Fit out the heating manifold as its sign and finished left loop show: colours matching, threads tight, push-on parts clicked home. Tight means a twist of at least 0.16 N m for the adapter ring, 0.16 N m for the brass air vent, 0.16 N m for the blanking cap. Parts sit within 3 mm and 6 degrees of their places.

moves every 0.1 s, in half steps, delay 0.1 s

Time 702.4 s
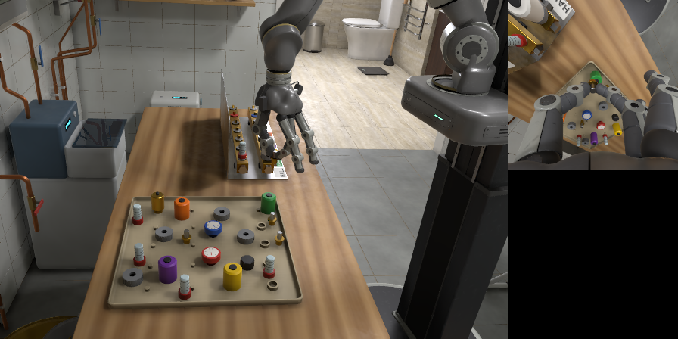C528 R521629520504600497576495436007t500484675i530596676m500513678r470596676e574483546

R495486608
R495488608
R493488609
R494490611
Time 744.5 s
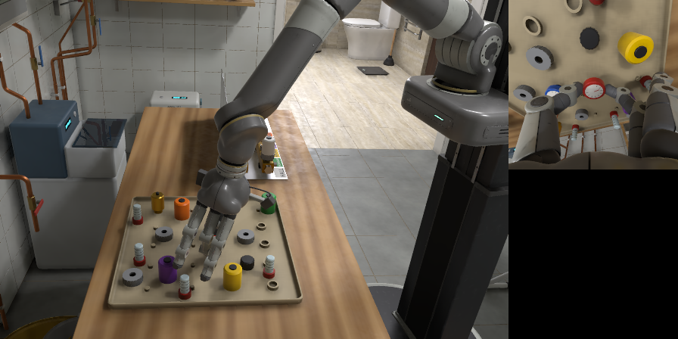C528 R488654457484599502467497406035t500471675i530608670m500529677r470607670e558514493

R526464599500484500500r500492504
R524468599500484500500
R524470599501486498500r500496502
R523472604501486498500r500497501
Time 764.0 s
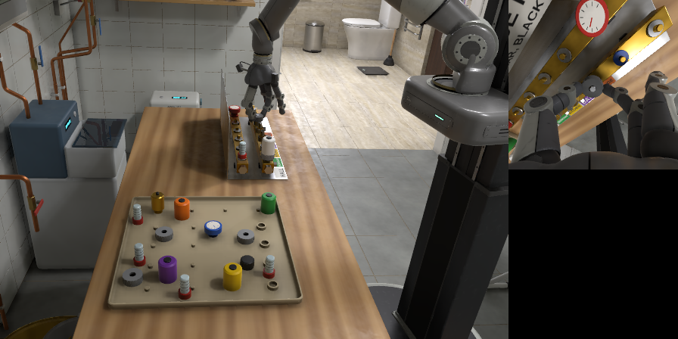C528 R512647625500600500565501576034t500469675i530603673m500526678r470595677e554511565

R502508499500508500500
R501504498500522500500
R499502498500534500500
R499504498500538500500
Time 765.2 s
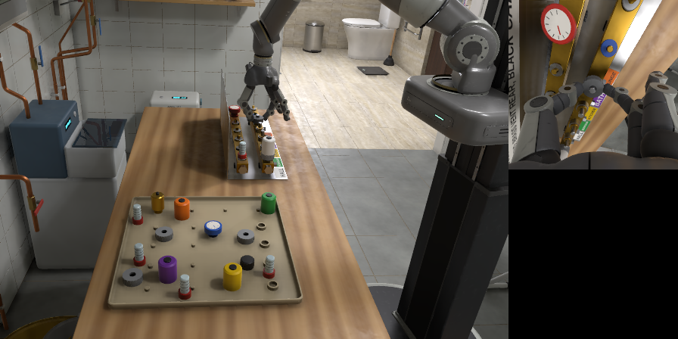C528 R512649625499600499590501544033t500471675i530603674m500527678r470595677e551514561

R460508520503464497500t500498500m500501500
R471504488501464498500t500497500
R515498452502478499500t500498501i500508495m500503500r500511494
R553496434t500499501i500511493r500516491
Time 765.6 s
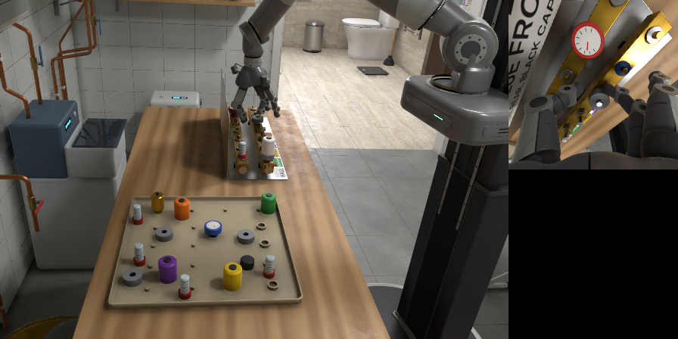C528 R506650626501600501576498565038t500470675i530603673m500532679r470595676e549519564

R565500460
R548498515m500490498r500507496
R502502562t500499500i500506495m500496499r500507495
R455502572i500506495m500499500r500510493
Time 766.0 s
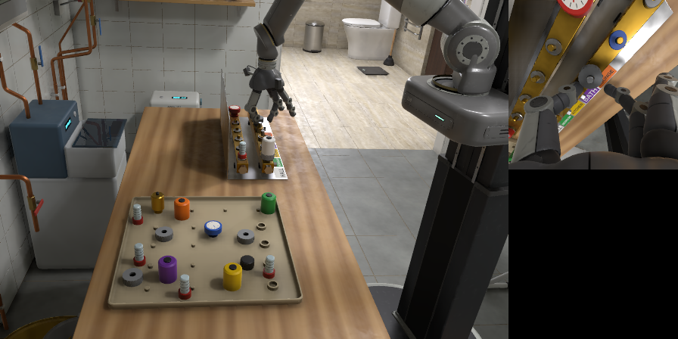C528 R517650623501600501575499566038t500468676i530612667m500529678r470611668e553511561

R441500541m500501500
R454502487t500507499i500505496
R499498440t500503499r500504497
R547498427t500501500i500505496r500504497
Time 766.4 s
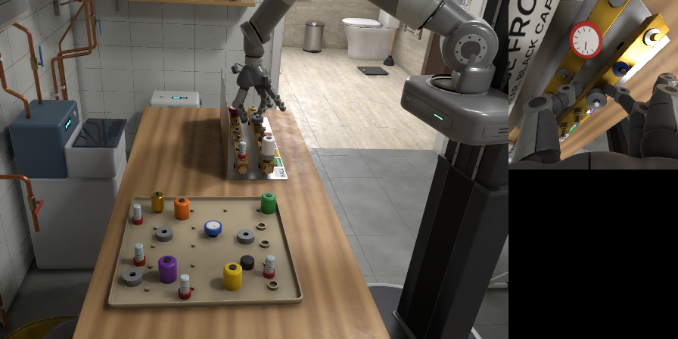C528 R506650626501600501575498566039t500468676i530614666m500531678r470620661e550518564

R566500461i500505496m500493499r500503497
R548498515500500500500i500505496m500490498
R502502562i500505496m500497499r500503497e504520543
R454502570i500505496m500499500
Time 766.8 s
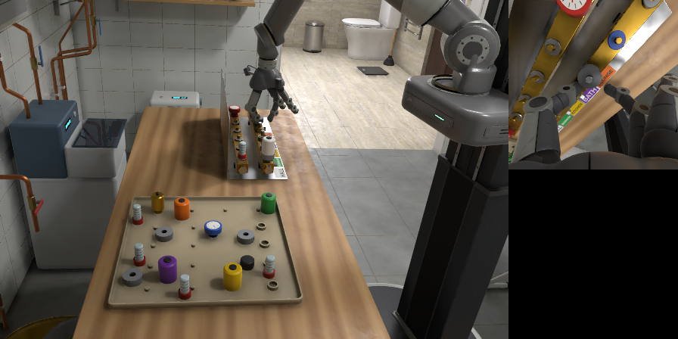C528 R517650623501600501575498566039t500467676i530618663m500529678r470620661e553511561

R439500541i500505495
R454504487t500507499m500501501
R499500440i500504496r500505496
R547496427t500501500i500503497
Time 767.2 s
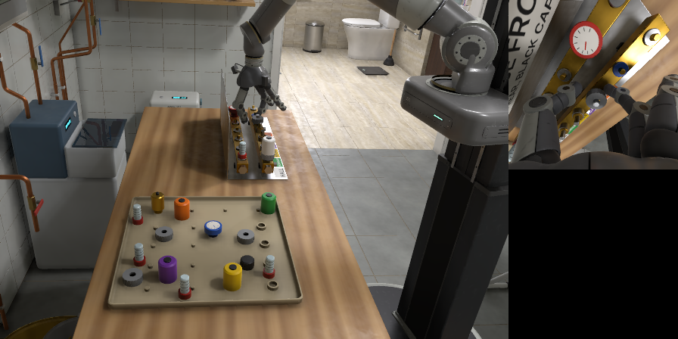C528 R506650626502600501575498566040t500468676i530620661m500531679r470621660e550518565

R566500461i500503497m500493498r500503497
R548500515m500490498
R501502560i500503497m500497499
R452500571i500506494
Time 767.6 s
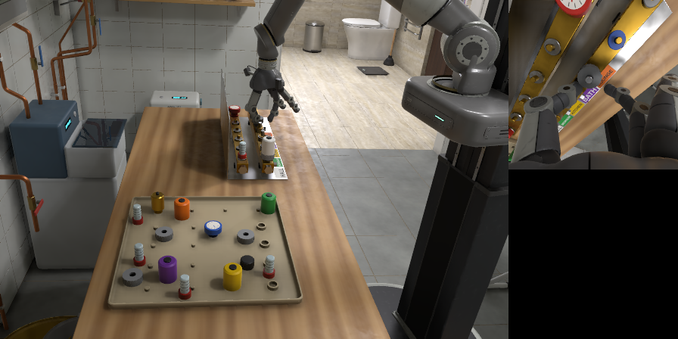C528 R517650623501600501575499566039t500467676i530618663m500529678r470625657e553511562

R439500539
R454502487t500507498
R501498439t500503499
R548496429t500501500
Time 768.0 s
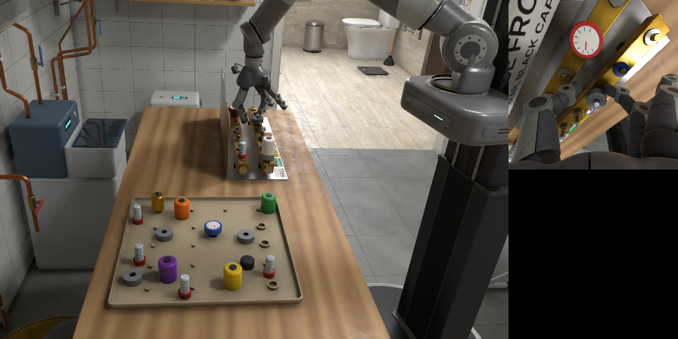C528 R506650626502600501575498566039t500468676i530619662m500531678r470625656e550518564

R564500462m500493499
R548500515m500490498
R501502560m500497500
R454502570
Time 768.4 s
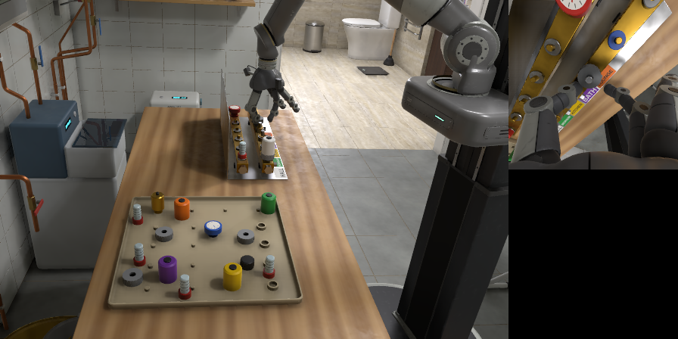C528 R517650623501600501575498566039t500467676i530619662m500529678r470625656e553511561

R439500539m500501500
R454502487t500507498
R499498440t500503499
R548496429t500501500
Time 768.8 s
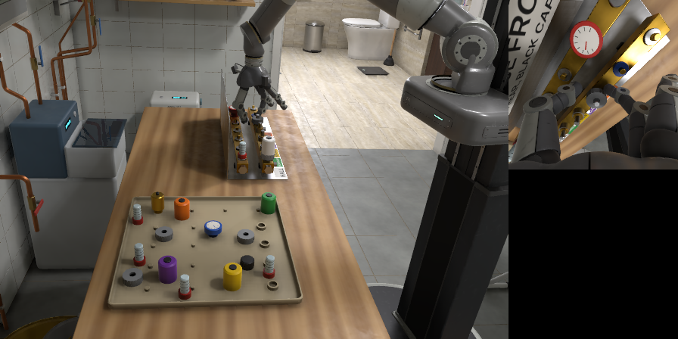C528 R506650626502600501575498566040t500468676i530619662m500531678r470625656e550519564

R564500462m500493499
R548500515m500490498
R501502560m500497500
R452502571
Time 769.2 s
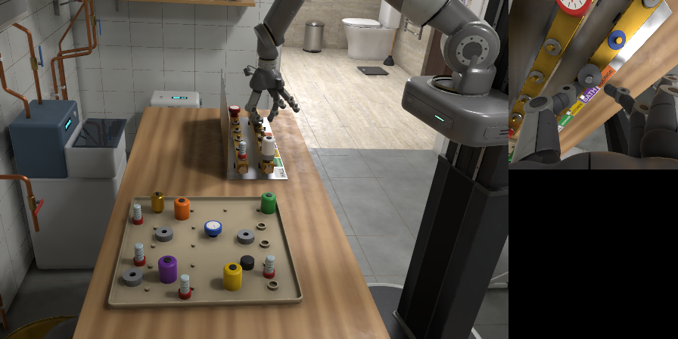C528 R517650623501600501575498566039t500467676i530619662m500529678r470625656e553511561

R439500541
R454502487t500507498
R501498439t500503499
R547496427t500501500e517446466
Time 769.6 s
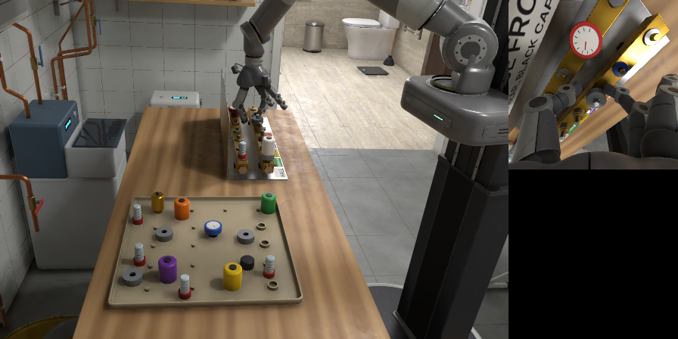C528 R506650626502600501575498566039t500468676i530619662m500531679r470625656e550519564

R564500462
R548500515m500490498
R501502560m500497499
R453502573
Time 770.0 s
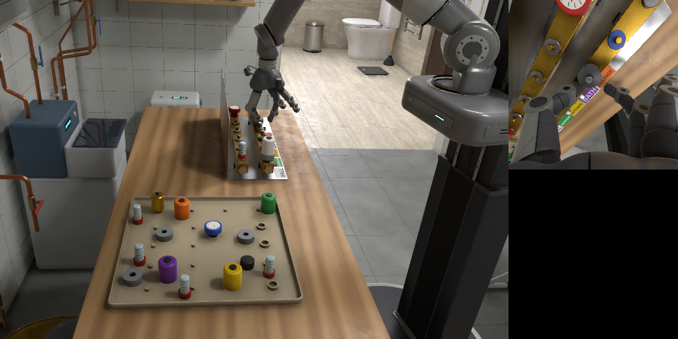C528 R517650623501600501575498566039t500467676i530619662m500529678r470625656e553511562

R442500543m500501500
R460502491t500507498
R506498444t500503499
R544498430501498502500t500501500
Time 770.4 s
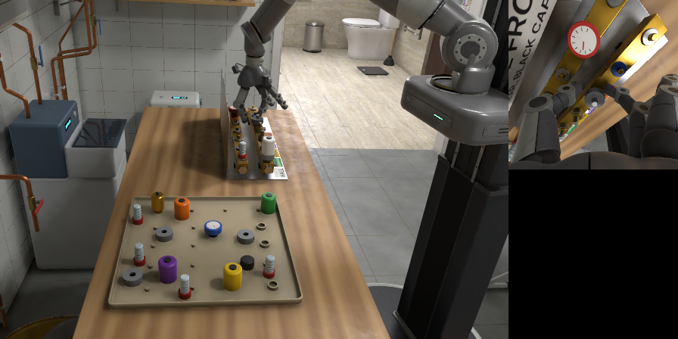C528 R507650627502600501575498566038t500468676i530619662m500530678r470625656e550518565

R534500469500486500500
R503500518500474500500m500493499
R490502530499478498500m500496499
R494502516m500496499
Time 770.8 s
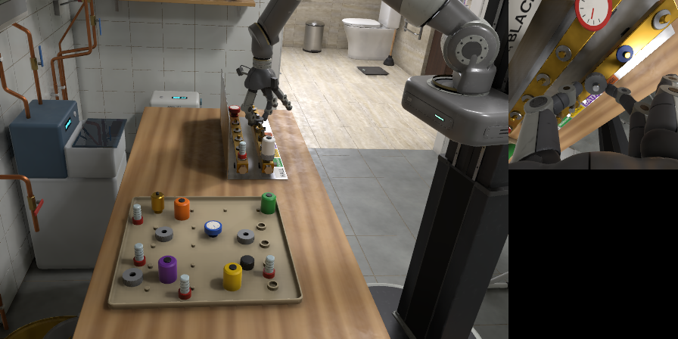C528 R512650624501600502566498575039t500469676i530619662m500531678r470625656e552512563

hold
R500498500m500497500
hold
hold
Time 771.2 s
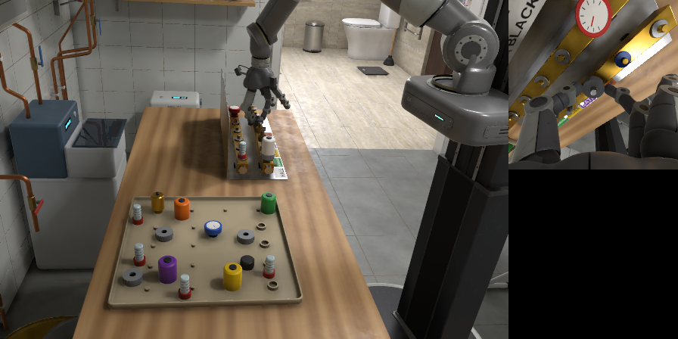C528 R512650625502600502565498576038t500468676i530619662m500529678r470625656e552514564

R500500500500502500500t500504499m500493498r500499501
Rt500513496i500503498m500481494r500494505
R500500500500504500500t500521493i500499501m500469488r500493506
R500498500500506500500t500523492i500495504m500466486r500493506
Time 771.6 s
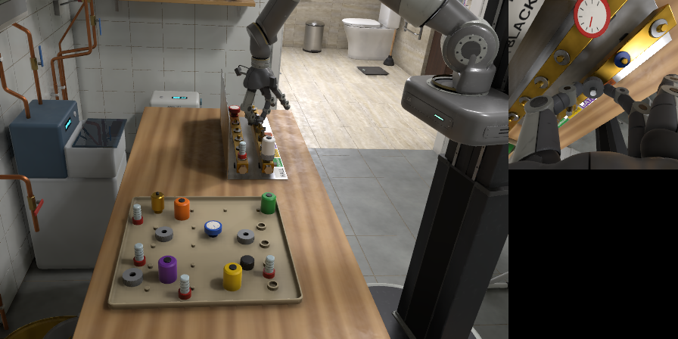C528 R512650625502600501566498575034t500470676i530620661m500527678r470622659e552514564

R500498500500506500500t500523492i500492506m500466486r500492506
R500500500500510500500i500492506r500492506
R500500500500522500500i500494504r500492506
R500500500500532500500i500494504r500492505
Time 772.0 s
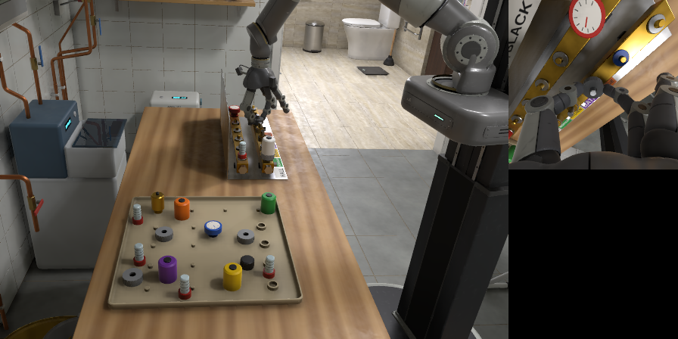C528 R512650625502600501571498570033t500471675i530612668m500527678r470613667e552514563

R500500500500536500500i500495503r500492505
R500500500500536500500i500495503r500492505
R500500500500538500500i500495503r500492504
R499500498500538500500
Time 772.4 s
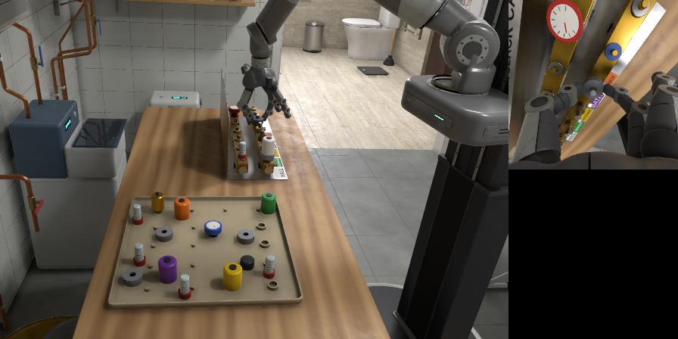C528 R512650625502600501587498549033t500471675i530606671m500527678r470603673e550516561

R499500498500538500500i500496502
R499500498500538500500r500496502
R499500498500538500500
R499500498500538500500i500498501r500497501
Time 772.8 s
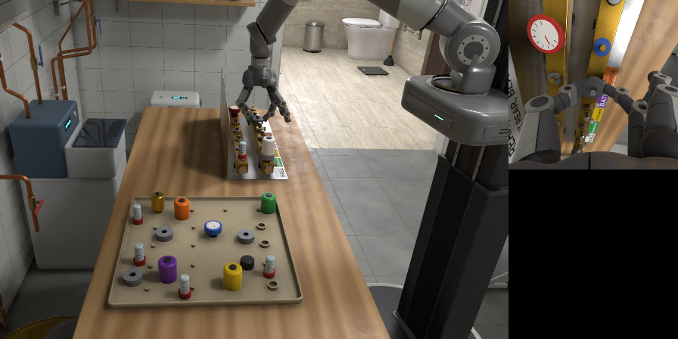C528 R512650625502600500597498523032t500472675i530601674m500527678r470597675e548518558

R501500496500538500500
R499502498500536500500
R499502498500522500500i500498501
hold
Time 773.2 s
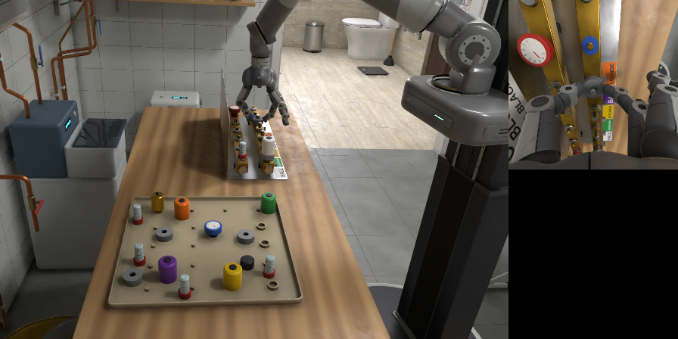C528 R512649625502600500600498497031t500472675i530600675m500526677r470595676e546520556

R500500500500500500500
hold
hold
hold
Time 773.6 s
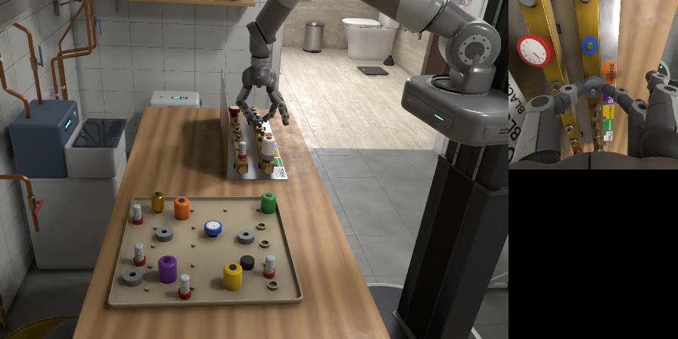C528 R512649625502600500600498498031t500472675i530598675m500526677r470595676e546520555

hold
R500500500500502500500t500515495i500499500m500476491
R500498500t500504499m500493498
Rt500499500i500501500m500501500
Rt500498500i500501500m500502500
Rt500497500m500502500
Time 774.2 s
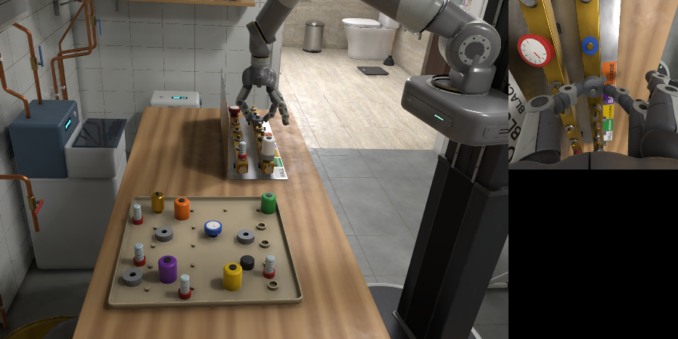C528 R512649625502600500600498498035t500471676i530599675m500529678r470595676e546520555

Rt500496500i500501499m500503500r500502499
Rt500494500i500513492m500505500r500515492
Ri500516490m500504500r500520489
Rt500497500i500516489r500520488
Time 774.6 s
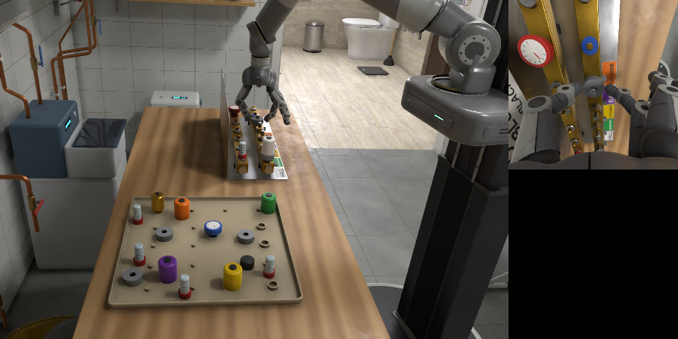C528 R512649625502600500600498497044t500466676i530605671m500533678r470603672e546520555

R500498500t500495500i500514489m500505500r500514490
R500490500t500493500i500511492m500507500r500510492
R500478494i500507494
R503466474500498500500r500504496
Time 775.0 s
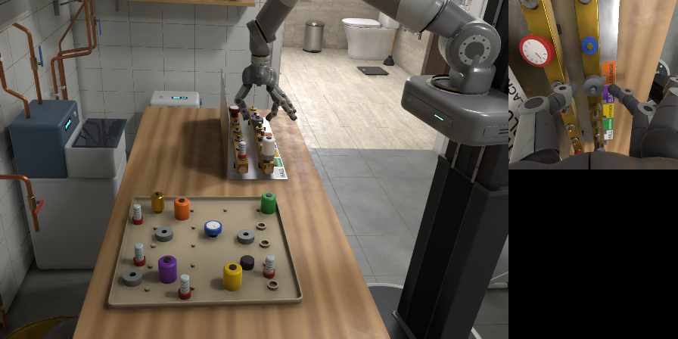C528 R512648625502600500600498497055t500460676i530622659m500539678r470622660e547519555

R506458450500494500500i500502499r500502498
R509460424500494500500
R509466405500494500500t500499500
R511472397500492500500
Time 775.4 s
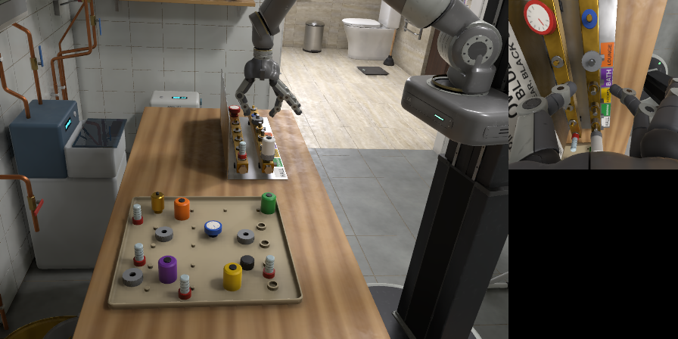C528 R513639612502600500600498501060t500458676i530625657m500541678r470624657e550510547

R510474395499492498500
R510476395499492498500
R510478395499492498500
R510478395499492498500
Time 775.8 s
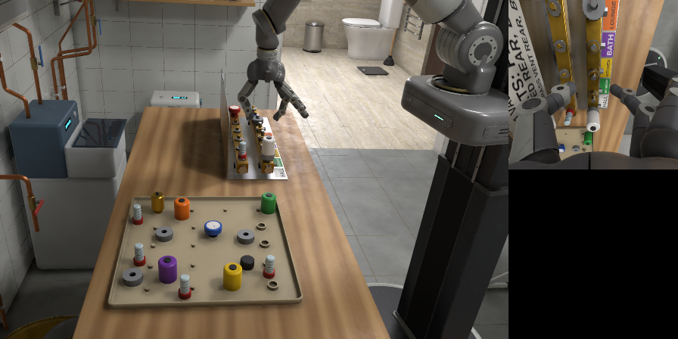C528 R515634589501600501600499507060t500457676i530625657m500541678r470624657e557499531

R511478397499492498500
R508480395498494499500
R504482394498494501500
R499484394500492500500
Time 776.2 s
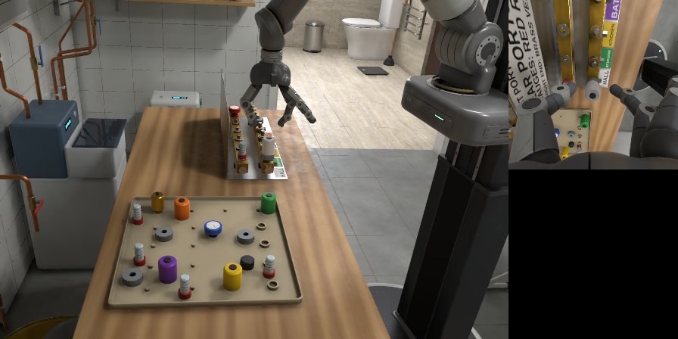C528 R517629566501600500599498512060t500457676i530625657m500541678r470624657e565492517

R499484394499492498500e539482451
R497488392499492498500e537486456
R491490394500492500500
R489492393498492501500
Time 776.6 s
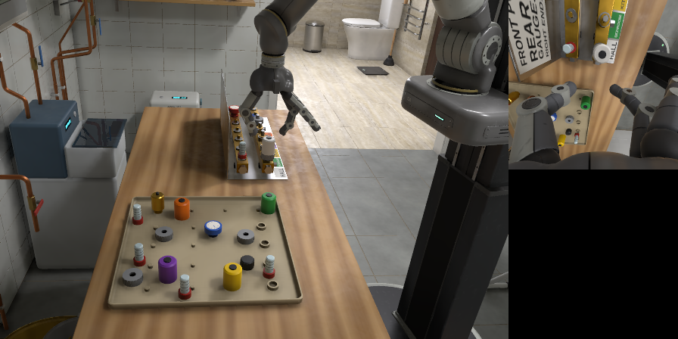C528 R517626542502600501598498518060t500457676i530625657m500541678r470624657e575488505

R487492393498492499500
R483494394499492498500
R479498396500492500500
R479500394498492501500
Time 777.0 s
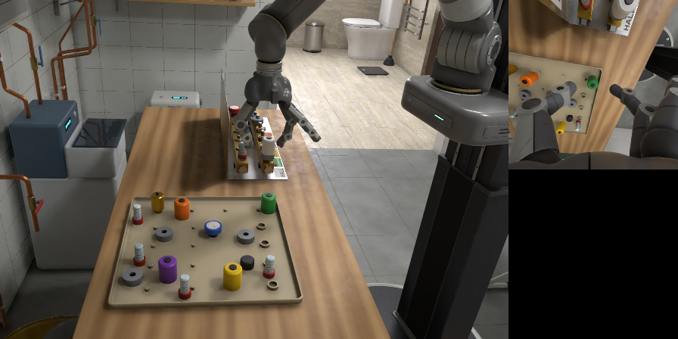C528 R514624519502600501597498524060t500457676i530625657m500541678r470624657e581488494

R479504394498492501500
R477512396500492500500
R478524400500492500500
R478540404498492501500
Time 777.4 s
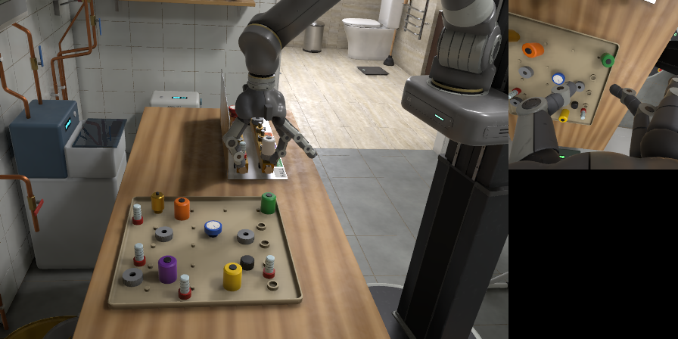C528 R509626495502600501595498530060t500457676i530625657m500541678r470624657e583493484

R479556415498492501500
R484576432499492502500
R489588451499494502500
R494588475498494501500
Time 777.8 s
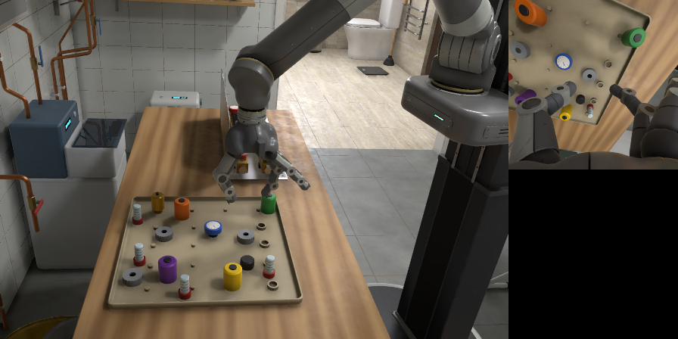C528 R505640478502600501593498536060t500457676i530625657m500541678r470624657e579505475

R497578490498494501500
R498558499499496502500
R499536502499498502500
R501516502
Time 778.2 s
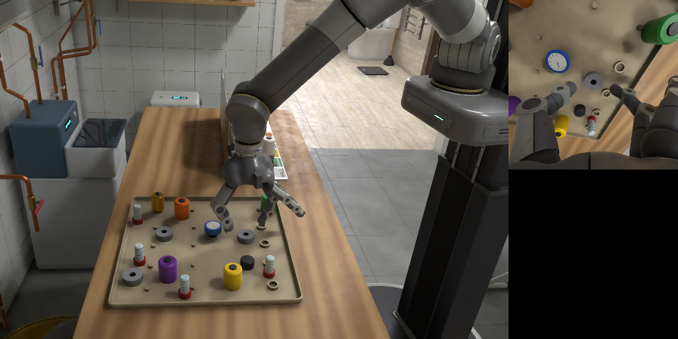C528 R505655475502600501592498539060t500457676i530625657m500541678r470624657e574516471

hold
hold
hold
R502510499t500505500m500495500
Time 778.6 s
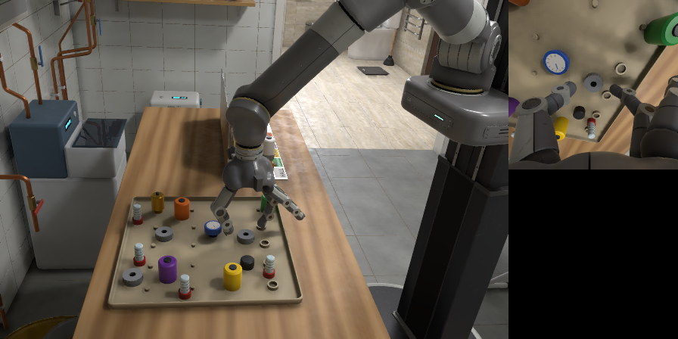C528 R505657475501600500592498539060t500457676i530625657m500541678r470624657e573517471

R504520499
R504524499m500495500
R502522499t500505500m500495500
R500516500t500505500m500495500
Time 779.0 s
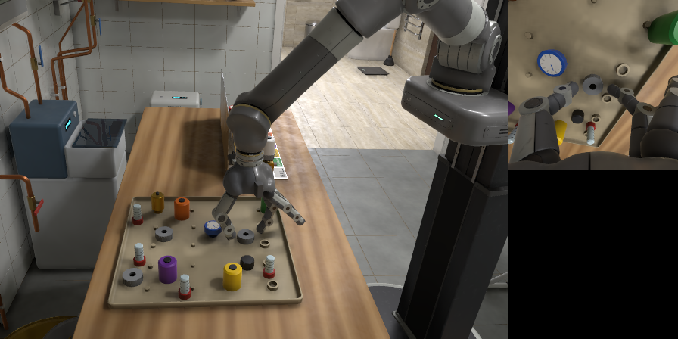C528 R505661475502600501592498539051t500461676i530625657m500536678r470624657e572519471

R501510502t500505500m500495500
R501504502t500505500m500495500
Rt500505500m500495500
Rt500505500m500495500
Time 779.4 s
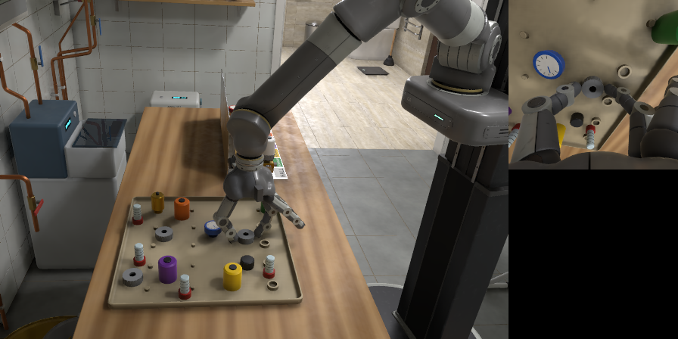C528 R505663475501600500592499539040t500467676i530625657m500530678r470624657e571521471

Rt500505500m500495500
Rt500503499i500499501m500494498r500499501
Rt500508498i500494505m500488496r500494505
Rt500511496i500493506m500482494r500493506
R500500500i500492506m500484495r500492506
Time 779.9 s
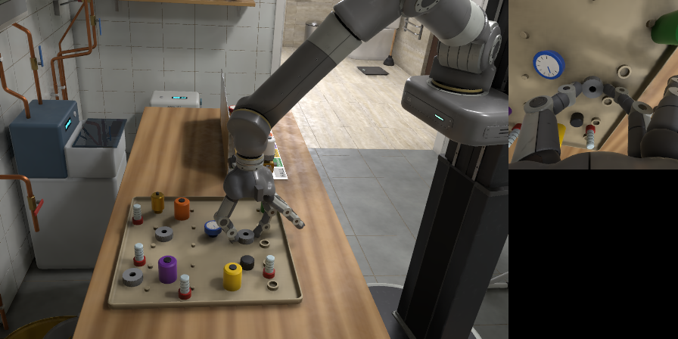C528 R505663475501600500592499539035t500468676i530623658m500527678r470623658e571520471

R500496500t500512497i500492506m500483495r500492506
R500488500t500512497i500492506r500492506
R501478502i500492505r500492505
R504462513500498500500i500492505r500492505
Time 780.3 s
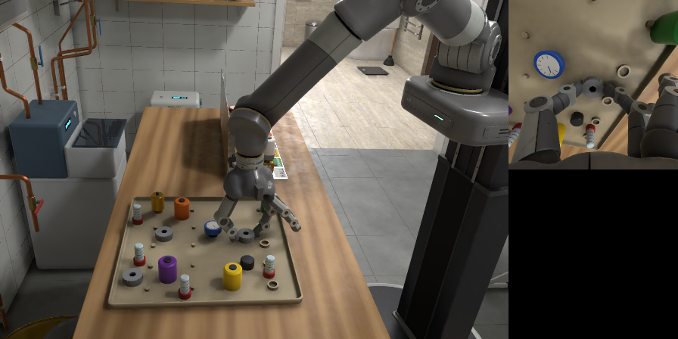C528 R505662475501600500592499539034t500469676i530613666m500527678r470613666e571520471

R511448530i500492505r500492505
R521442554500496500500i500492505m500482494r500492505
R527444575i500492505r500492504e511434545
R530448587499496498500i500494503r500493503
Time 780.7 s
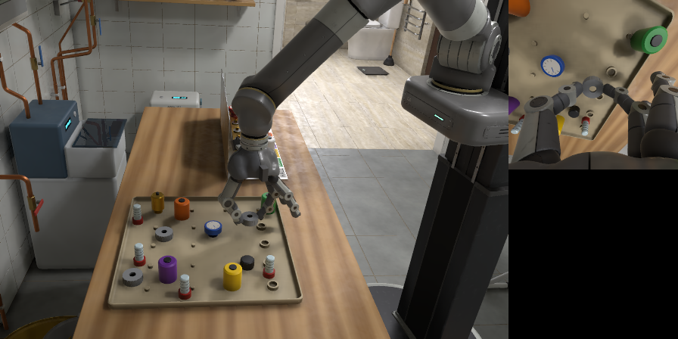C528 R508651482501600500591499541034t500470676i530603672m500527678r470603672e574510475

R531452589499496498500
R531456591502496499500r500497502
R530458591502496499500i500498501r500498501
R527462596
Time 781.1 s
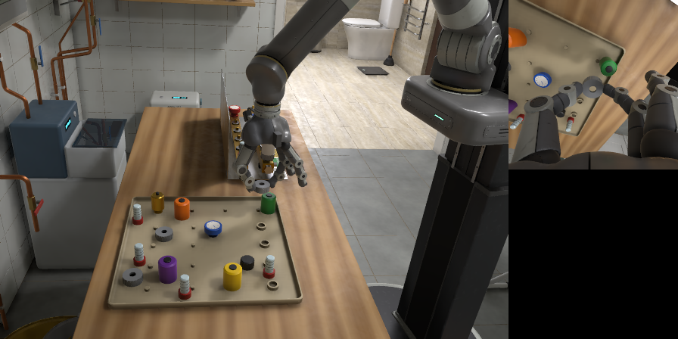C528 R514641501501600500590499544034t500470676i530597675m500527678r470596675e577497486

R522466600501496498500
R516472602
R512476601500496500500
R508480602500496500500
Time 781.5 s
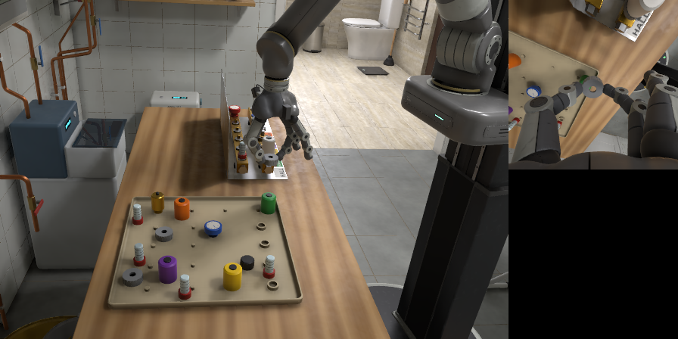C528 R519633523501600501589499546034t500470676i530596676m500527678r470595676e578489498

R503484606501496498500
R499490607501496498500
R496492606500496500500
R494494606
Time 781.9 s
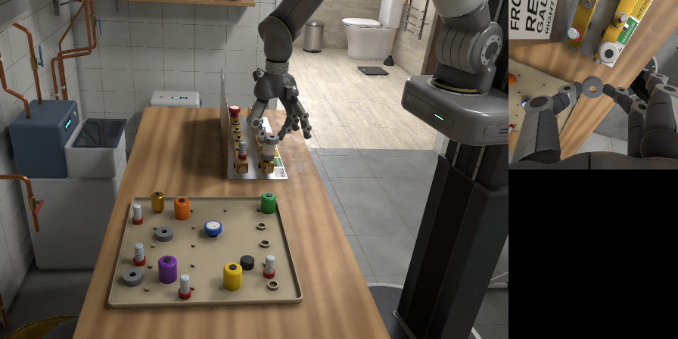C528 R520629546502600500587498549034t500470676i530596676m500527678r470595676e574486510

R490498605502498499500
R490500605502496499500
R487500604e473514564
R490502605501496502500e474518566
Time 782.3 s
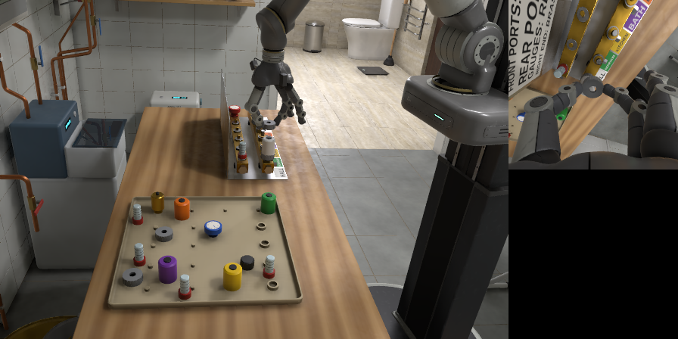C528 R518629569502600501586498551034t500470676i530596676m500527678r470595676e567489522

R490506607501496502500e473524562
R488510606500496500500
R488516600500496500500
R490528586
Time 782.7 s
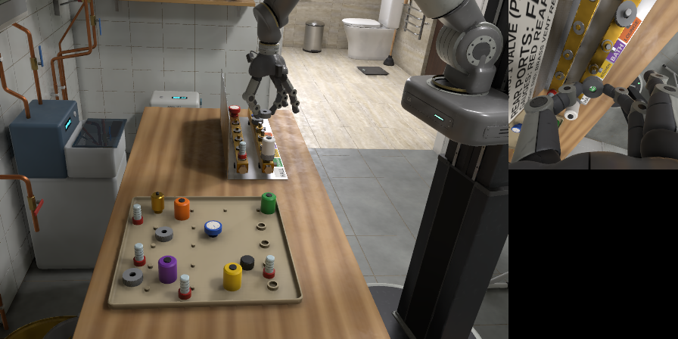C528 R516630593502600500584498554034t500470676i530596676m500527678r470595676e561494537

R494536571502498501500
R496538541
R498534515501498502500
R499520502
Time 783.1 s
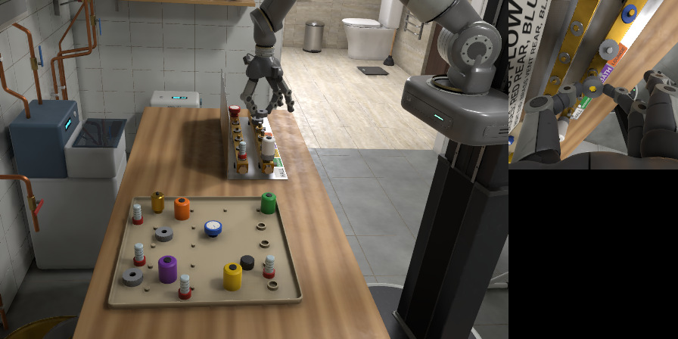C528 R514637608502600501583498556034t500470676i530596676m500527678r470595676e555502547

hold
hold
hold
hold
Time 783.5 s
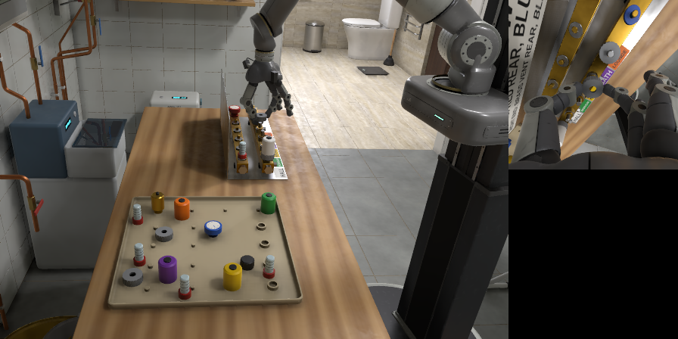C528 R514640608501600501583499556034t500470676i530596676m500527678r470595676e554504549

hold
R500502500
R500508500
R499512498499500498500
R499512498
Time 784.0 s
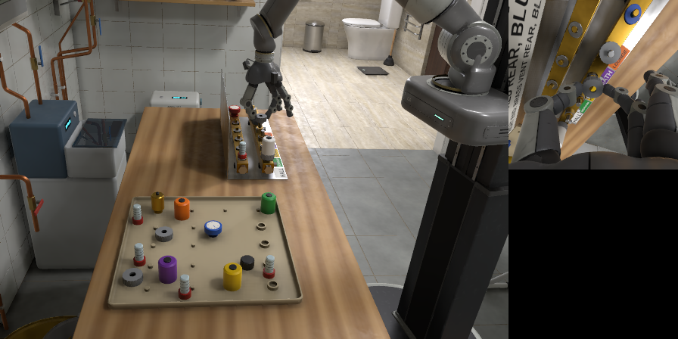C528 R514641608501600501583498556034t500470676i530596676m500527678r470595676e554504549

R499510498
R502510499
R500510500
R500510500
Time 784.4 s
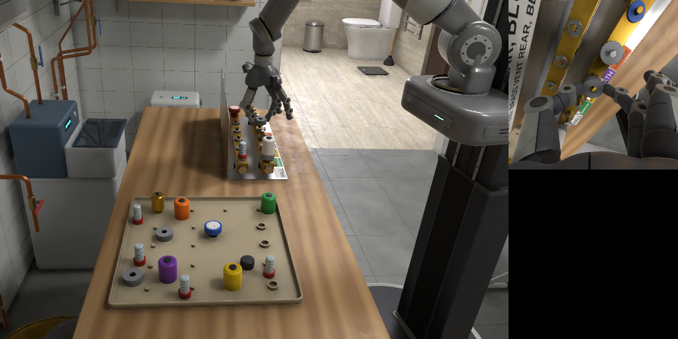C528 R514644608502600500583498556034t500470676i530596676m500527678r470595676e553506549

R500510500
R502512499
R500512500
R500510500
